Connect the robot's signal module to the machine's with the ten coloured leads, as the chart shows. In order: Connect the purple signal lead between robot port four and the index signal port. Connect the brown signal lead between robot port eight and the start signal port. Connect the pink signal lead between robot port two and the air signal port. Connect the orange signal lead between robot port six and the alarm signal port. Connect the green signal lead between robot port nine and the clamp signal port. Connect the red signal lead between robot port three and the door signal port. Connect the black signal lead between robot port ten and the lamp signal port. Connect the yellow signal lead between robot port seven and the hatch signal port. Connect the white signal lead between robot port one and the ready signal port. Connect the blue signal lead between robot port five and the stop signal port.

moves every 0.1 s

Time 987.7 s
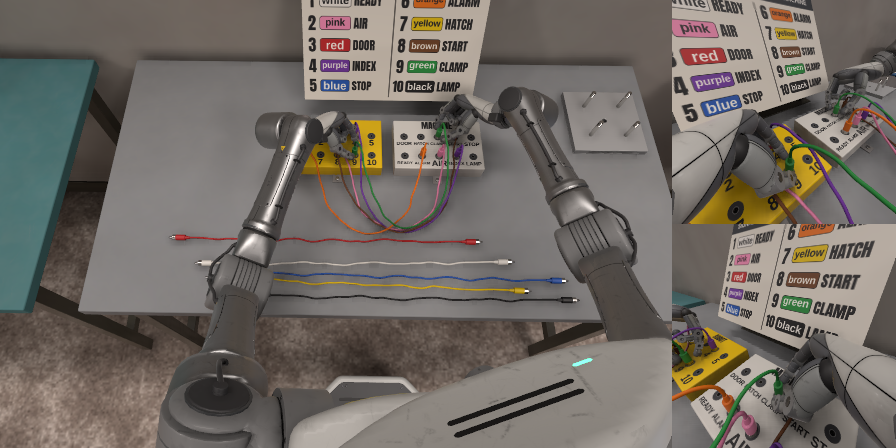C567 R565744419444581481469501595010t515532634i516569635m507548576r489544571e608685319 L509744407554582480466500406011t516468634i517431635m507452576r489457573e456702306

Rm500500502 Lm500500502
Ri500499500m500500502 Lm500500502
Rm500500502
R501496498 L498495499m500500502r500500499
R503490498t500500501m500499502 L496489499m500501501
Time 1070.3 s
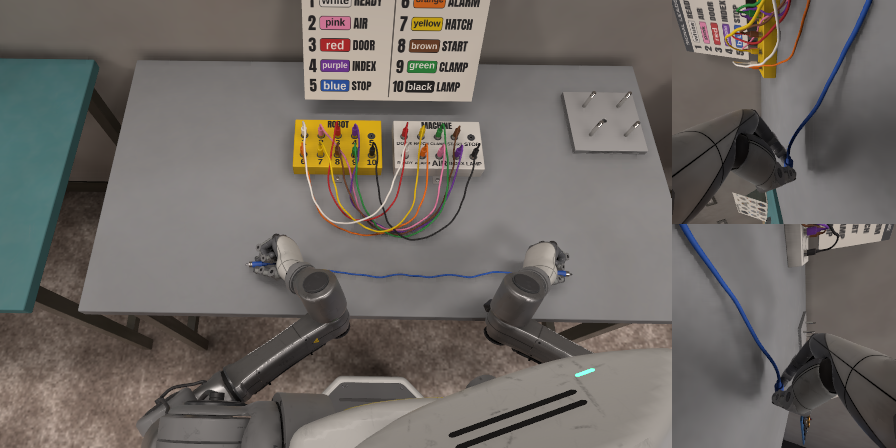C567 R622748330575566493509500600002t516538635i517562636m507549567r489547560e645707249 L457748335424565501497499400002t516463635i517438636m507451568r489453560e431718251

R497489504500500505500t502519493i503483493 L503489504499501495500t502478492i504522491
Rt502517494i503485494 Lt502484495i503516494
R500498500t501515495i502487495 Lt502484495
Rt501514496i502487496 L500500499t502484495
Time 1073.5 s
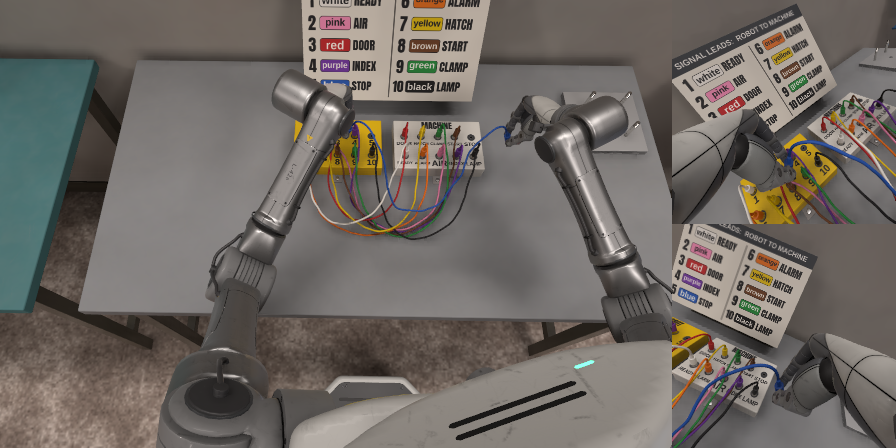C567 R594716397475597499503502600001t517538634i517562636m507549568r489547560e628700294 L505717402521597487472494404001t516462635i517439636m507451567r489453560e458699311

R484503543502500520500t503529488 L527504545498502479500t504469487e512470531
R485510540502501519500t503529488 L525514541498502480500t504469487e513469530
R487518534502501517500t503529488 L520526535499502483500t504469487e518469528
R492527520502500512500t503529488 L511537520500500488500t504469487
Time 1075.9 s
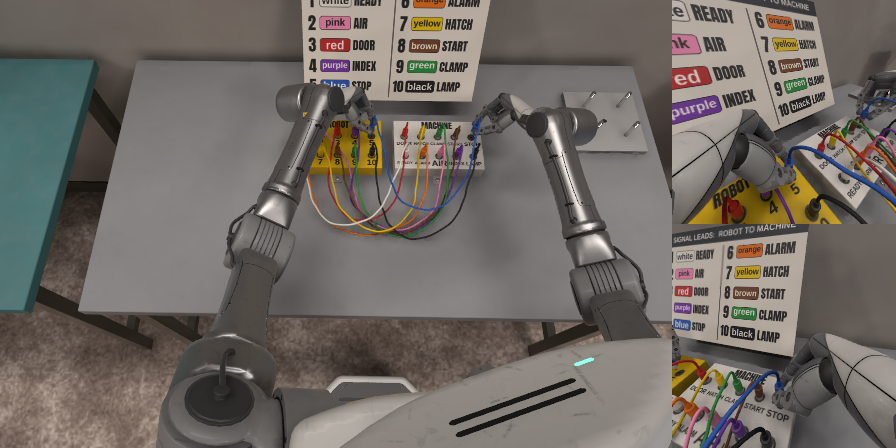C567 R585738418441581501501500600001t516538635i517562635m507549568r489547560e616698303 L520739420555581480466500406002t516463635i518439636m507451567r489453560e466690320

R500505499499500500500t501514495 L501503499499500500500
R500507499t501514496 L501504499
R500505499 L500504499
R499503499 L499504498
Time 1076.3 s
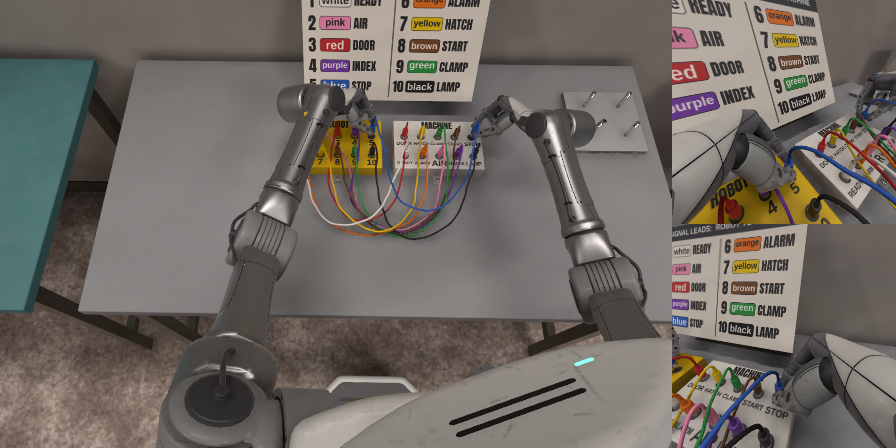C567 R586741418441581500501501600002t516538635i517562635m507549568r489547560e615698304 L520741420555581479466499406002t516463635i518439636m507451567r489453560e467689321

R499502498t501514495 L499503498
R499503498t501514495 L500502498
R499504498t501514495 L500503498
Rt501514496 L500503498
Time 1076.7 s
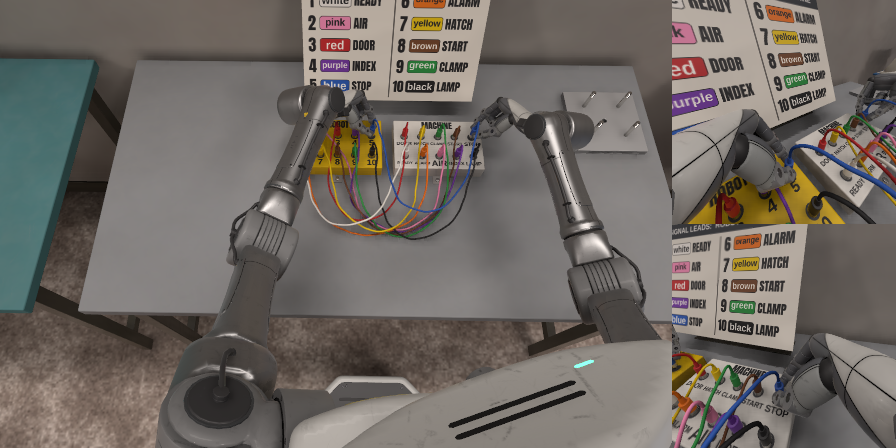C567 R585742418441581501501500600001t516538634i517562635m507549568r489547560e615698304 L520742420555581479466499406002t516463635i518439636m507451567r489453560e468688321

R500502499t502517495i503484494 Lt504480494i503518493
R500502499t502520494i503481493 Lt502477492i503521491r500500501
Rt503523492i504479492 Lt503475491i503524490
Rt503525490i505476490 Lt503472489i504526488
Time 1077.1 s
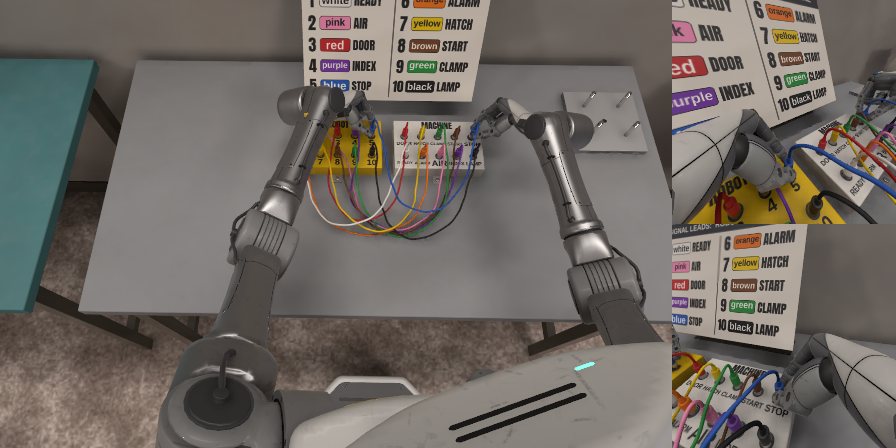C567 R585742418441581501501500600001t516538635i518562636m507549568r489547560e615698304 L520742420555581479466499406002t516463635i517439636m507451567r489453560e468688322

Rt503527489i504473488 Lt504470488i506529487
Rt503529488i504472487 Lt504468487i505530486
Rt503528488 Lt504468487
Rt503528488i504472486 L499502498t504468487
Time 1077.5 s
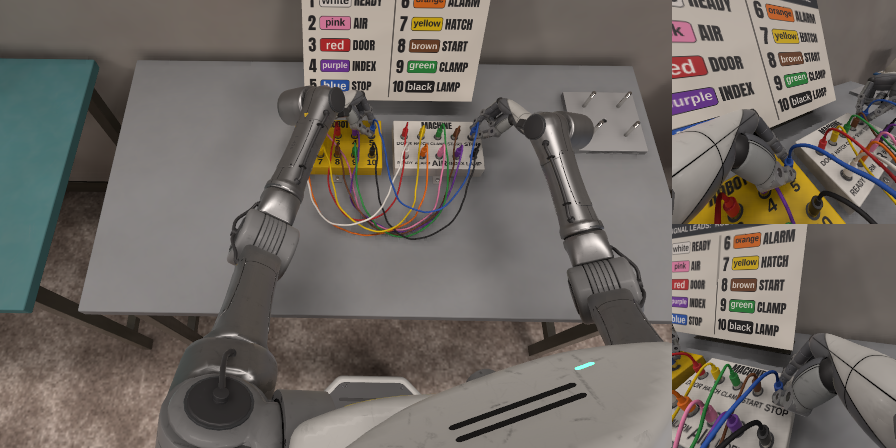C567 R585742418441581501501500600001t517539634i519562636m507549568r489547560e615698304 L520742420555581479466499406001t516462635i517439636m507451567r489453560e468688322

R499503499t504528488 L499504498t504468487
R499505498t504528488 L499506498t504468486i506530485
R499507498t503528488i504473487 L499507498t504468486
R499508499t504528488 L499508498t504468487
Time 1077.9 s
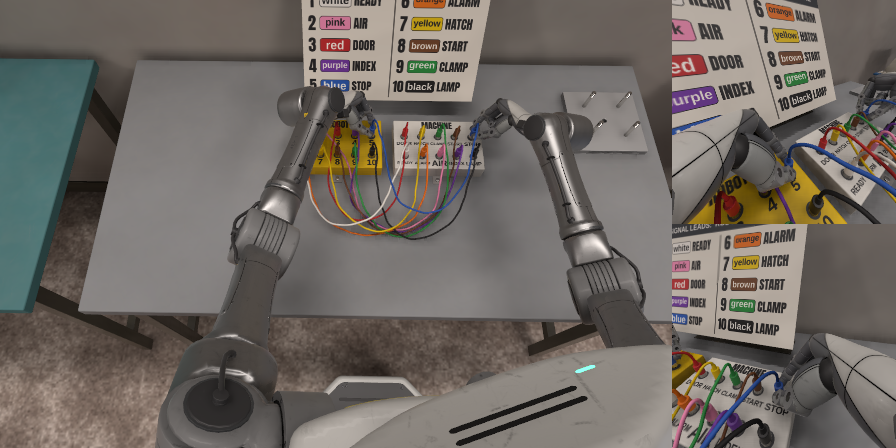C567 R585743418441581501501500600001t517539634i518562635m507549568r489547560e615698304 L520743420555581480466499406001t516462635i517439636m507451567r489453560e468687322

R500509499t504528488 L499509498t504468487
R500510499t504528488 L499510498t504469487
Rt504528488 Lt504468487
Rt504528489 Lt504468487
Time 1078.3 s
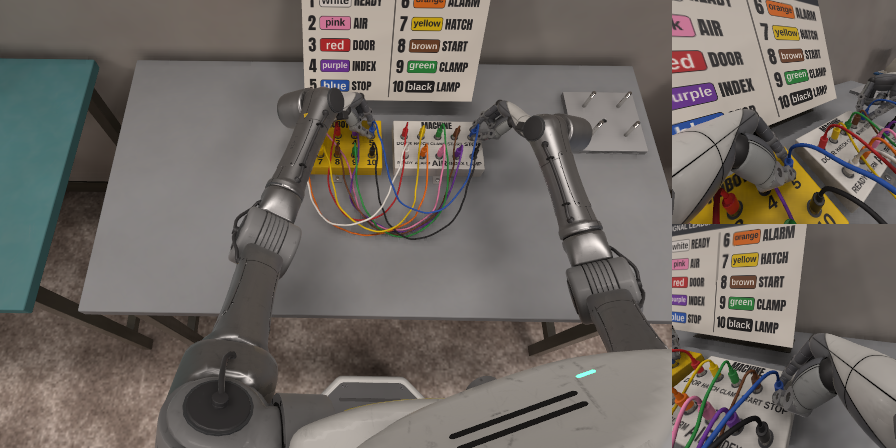C567 R586744418441581501501500600000t517539634i518562635m507549568r489547560e614698305 L520744420555581480466499406001t516462635i518439636m507451567r489453560e469687323

Rt504528489 Lt504468487
R499504498t504528489 L499505498t504468487
R499502498t504528489 L499503498t504468487
R499501498t504528489 L499501498t504468487
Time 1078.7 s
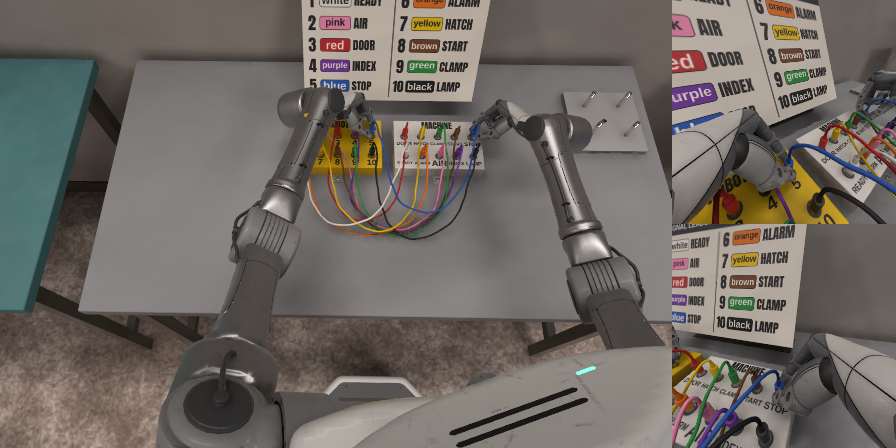C567 R586744418441581501501500600001t517539634i518562636m507549568r489547560e614698305 L520744420555581479466499406001t516463635i518439636m507451567r489453560e469687322

Rt504528488 Lt504468487
R499501498t504528488 Lt504468487
Rt504528488 Lt504468487
Rt504528488 Lt504468487
Rt502517494i502483493 Lt503470488i505528487m500500501
Rt500503499i500497499 Lt502481493i503517493m500502503r500502503
Rt500499500i501500500 Lt500497498i500500498m499502508r500501506
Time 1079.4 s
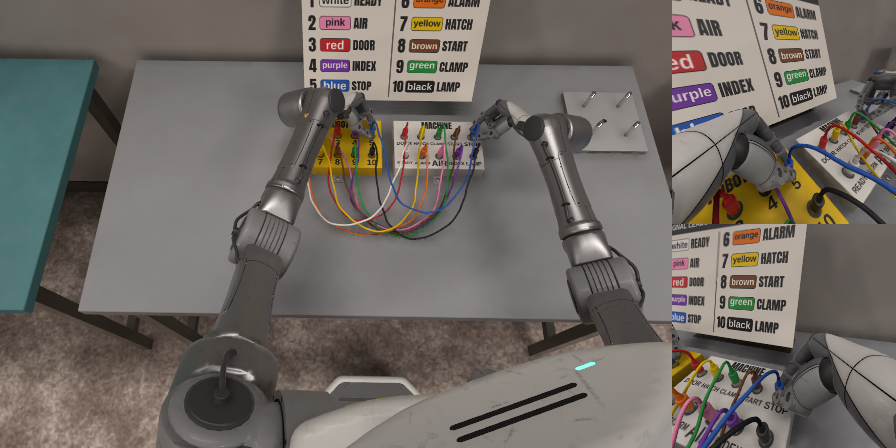C567 R585744418441581501501500600001t517539634i517563636m507549568r489547560e614698304 L520744420554581479466499406001t516463635i518439636m507451568r489453561e469688322

Ri501500500 Lt499504499i498493499r500503509
Rt500499500i500500499 Lt499505499i498492499m500500505r500502507
Rt500499500 L499500498t499505500i498493500m500500502r500501505
Rt499496500i499503500 Li499497500m500500502r500500502
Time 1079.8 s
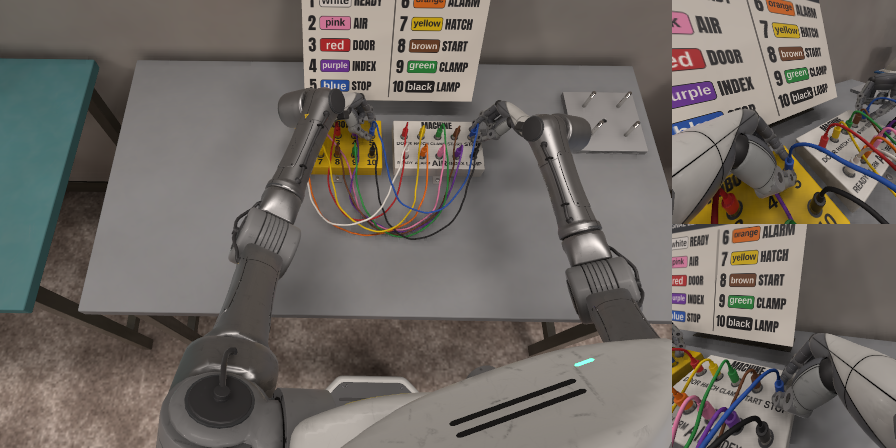C567 R585745418441581500501501600004t516536635i518565635m507549568r489547560e614698304 L520745420554581479466499406009t516467634i516431635m507453576r489457571e469688322

Rt499495499i499505500m500500503r500498504 Lm500500502
Ri499505500m500498507r500499505 Li500501500m500500502
Rt500499500i499502500m500499504r500499506 Lm500500502
Ri499500500m499499506r500499506 Lm500500502
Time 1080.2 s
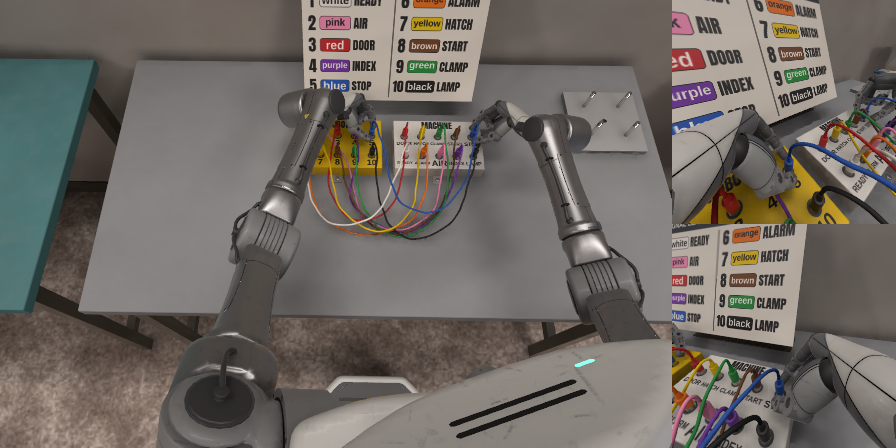C567 R585745418441581500501501600010t515532634i517570635m507547573r489545565e614698304 L520745420554581479466499406011t515469634i516431635m507453579r489456571e469688322

Rm499500506r500499505
R500497499i500499500r500499504 L498496498
R501494499r500499502 L496491498t500499500
R503489499m500500502 L493483498
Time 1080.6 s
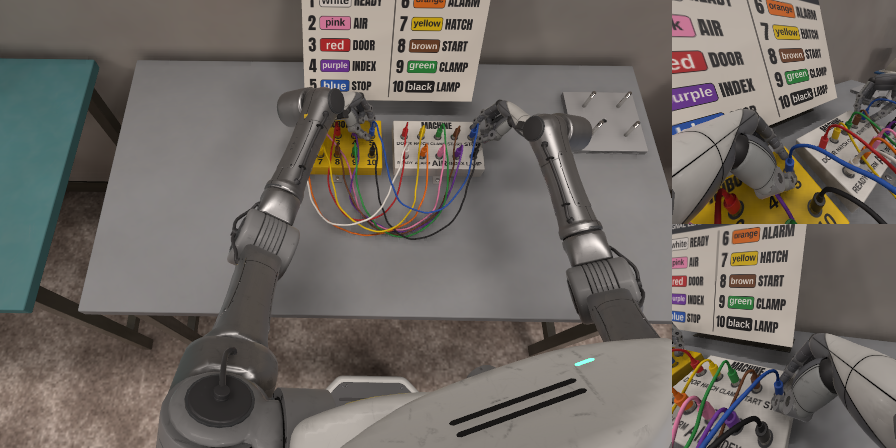C567 R586744418441581500501501600009t516532634i517569636m507547579r489544571e615698304 L520743420554581479466499406010t515469634i516431635m507453580r489456571e468688321

R505484498m500500501 L490474497
R506479498 L486466497500500501500
R508475498 L482458497500498502500
R510471498500500499500 L476456495501496504500
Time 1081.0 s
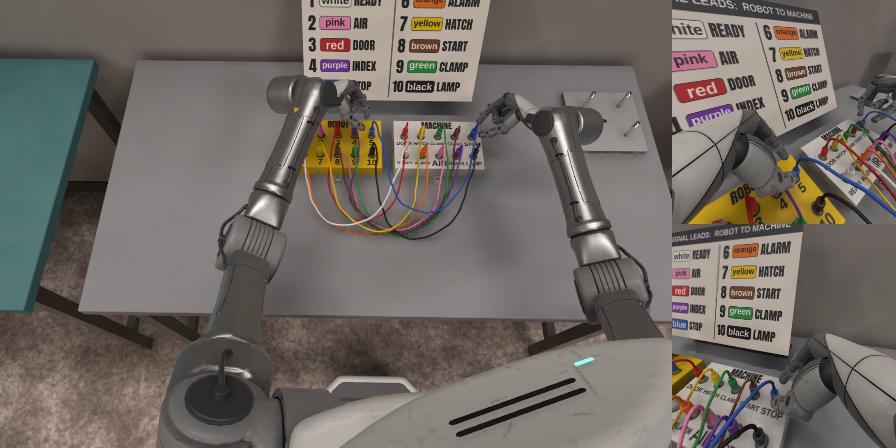C567 R588738418441581500501500600009t516532634i517569636m507547580r489544571e618697304 L515733420553582480467499406010t516468634i516431635m507453580r489456571e461690319

R513467497500500496500 L468460491501494504500
R514465494500500494500 L460468488501494505500
R518466490500500493500 L453478484500494505500
R520470486500500493500 L450486482500494505500
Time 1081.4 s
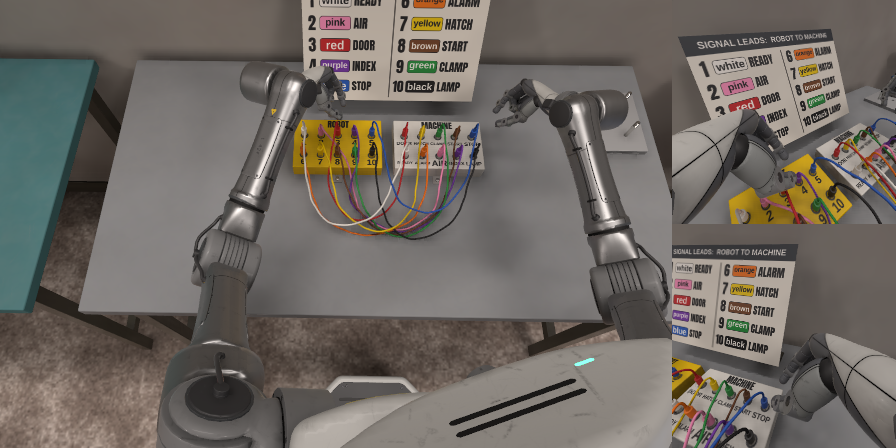C567 R595723416447585501502500600009t516532634i517569636m507547580r489544571e624695302 L499717416549586487476498403009t516468634i516431635m507453580r489456571e450694314

R523475481500499493500 L449491481501494504500
R524480477500499494500 L449494481501495505500
R524485476500499494500 L449495481501495505500
R522489476500500494500 L449495480500494505500
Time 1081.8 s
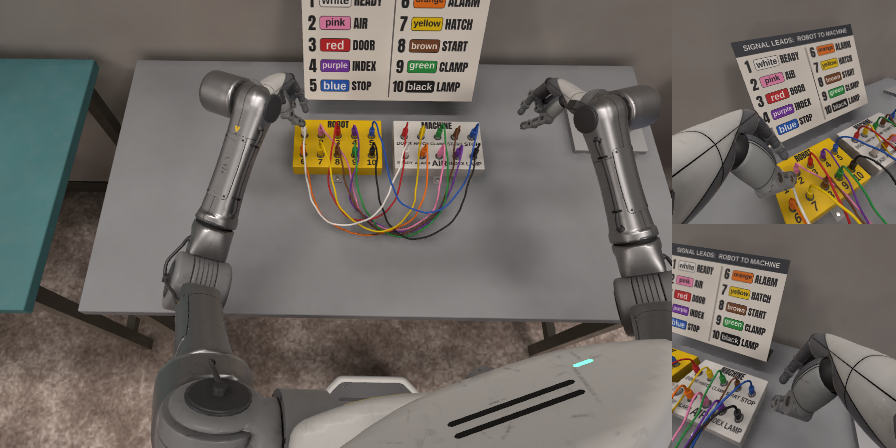C567 R605715408456590501502499600009t516532634i517569636m507547580r489544571e633695297 L478715409543590493485499401009t516468634i516431635m507453580r489456571e438697305

R519493479499500495500 L449495481500494505500
R515494482499500496500 L452495482500495505500
R513495485500499497500 L457495484501495504500
R510495487500499497500 L465496487501496503500
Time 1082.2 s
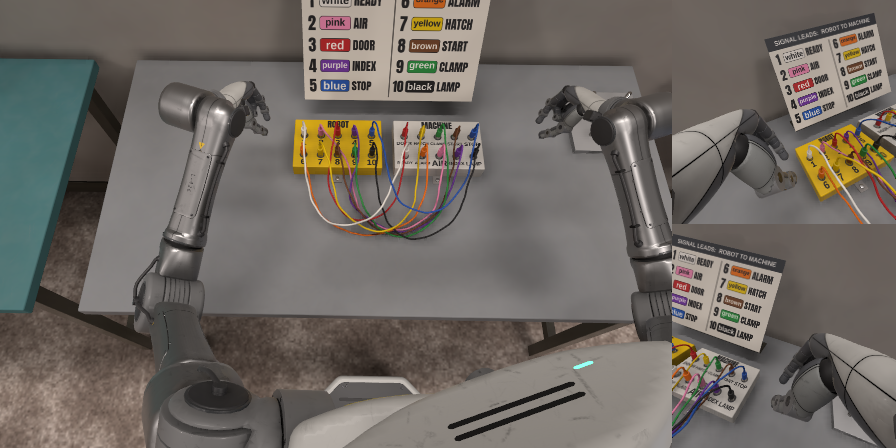C567 R612712400462592501502500600009t516532634i517569636m507547580r489544571e639695291 L458713403538592497493500400009t516468634i516431635m507453580r489456571e427698297

R509497489 L472497489500497503500
R508497491500500498500 L479498491500498502500
R506498493 L484497493500498502500
R504497494500500499500 L488497495
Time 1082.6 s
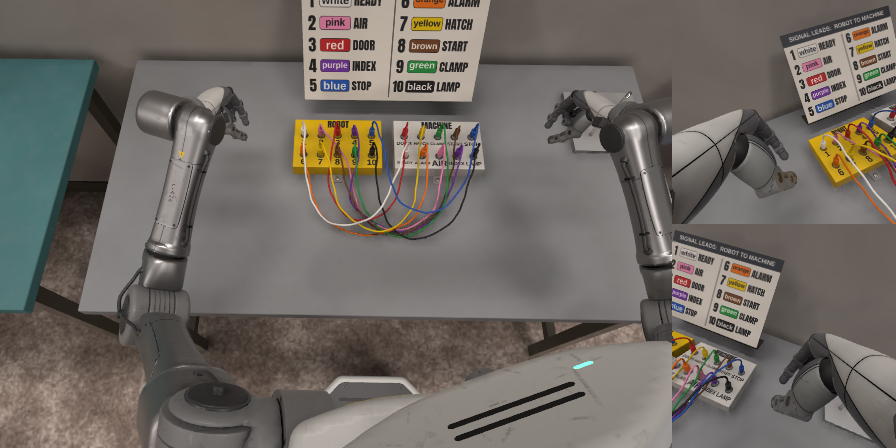C567 R615712397464593501502499600009t516532634i517569636m507547580r489544571e641695288 L449712400536593499497500400009t516468634i516431635m507453580r489456571e422698293

R503498495 L492499496500499501500
R502498497500500499500 L495500497
R501499498
hold
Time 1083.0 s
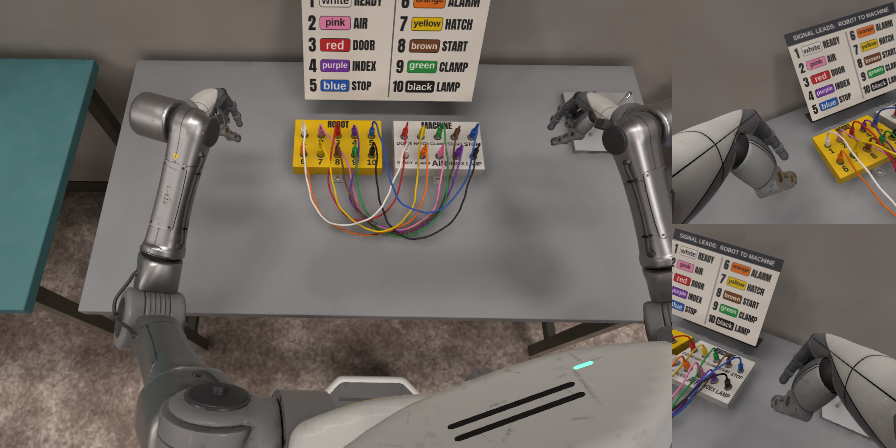C567 R616711396465594501502500600009t516532634i517569636m507547580r489544571e642695287 L446712399534594499498500400009t516468634i516431635m507453580r489456571e421698292

L500499499
hold
hold
hold
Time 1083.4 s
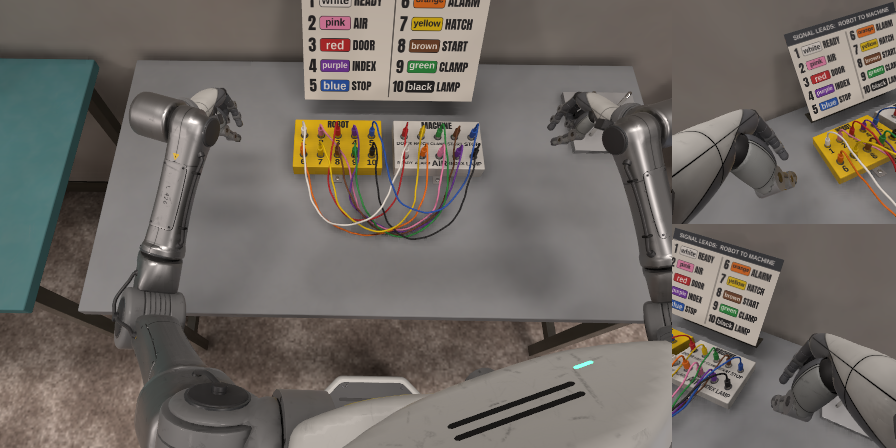C567 R616711396465594501502500600009t516532634i517569636m507547580r489544571e642695287 L446712399534594499498500400009t516468634i516431635m507453580r489456571e421698292

hold
hold
hold
hold
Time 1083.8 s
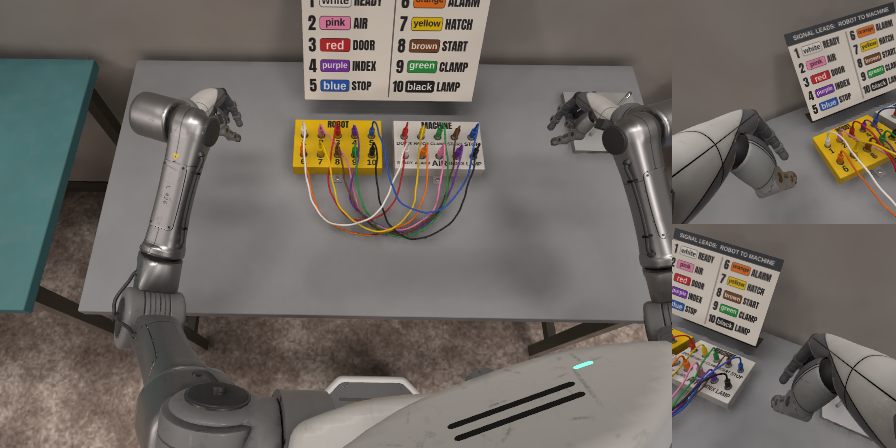C567 R616711396465594501502500600009t516532634i517569636m507547580r489544571e642695287 L446712399534594499498500400009t516468634i516431635m507453580r489456571e421698292

done
